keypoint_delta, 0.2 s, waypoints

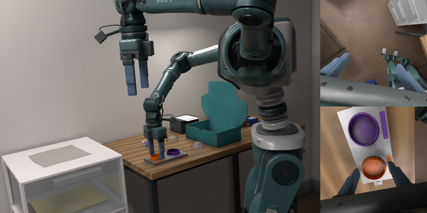R -52 470 1387, 0 100 1, 55 1 -84, 68. L -64 116 880, 0 100 0, 20 0 98, 110. Base. Camera 501, -2 19 98, 100 8 0

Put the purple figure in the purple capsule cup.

R498474512502499503494500498 L500500500 B500500500
